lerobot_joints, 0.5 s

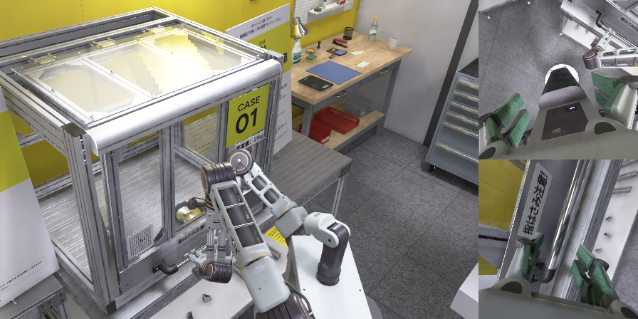R joints -53 132 25 139 -133 97 52, 433 -384 169, 42 -71 -56, -42 40 -82, 62. L joints 154 15 -103 86 -29 101 -110, 350 -42 625, 0 0 -100, 0 -100 0, 112. Torso joints 345. Camera 353 877 1555, -5 -82 -57, -100 2 5
{"right_j1.pos": -53.5, "right_j2.pos": 132.2, "right_j3.pos": 25.3, "right_j4.pos": 138.8, "right_j5.pos": -132.8, "right_j6.pos": 96.7, "right_j7.pos": 52.1, "right_grip.pos": 55, "left_j1.pos": 154.4, "left_j2.pos": 15.0, "left_j3.pos": -103.0, "left_j4.pos": 86.1, "left_j5.pos": -28.9, "left_j6.pos": 100.9, "left_j7.pos": -110.2, "left_grip.pos": 100, "t1.pos": 344.7}

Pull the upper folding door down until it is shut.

{"right_j1.pos": -53.9, "right_j2.pos": 134.6, "right_j3.pos": 32.1, "right_j4.pos": 142.7, "right_j5.pos": -125.9, "right_j6.pos": 102.2, "right_j7.pos": 54.5, "right_grip.pos": 55, "left_j1.pos": 154.4, "left_j2.pos": 14.9, "left_j3.pos": -103.0, "left_j4.pos": 86.0, "left_j5.pos": -28.9, "left_j6.pos": 100.9, "left_j7.pos": -110.2, "left_grip.pos": 100, "t1.pos": 344.7}
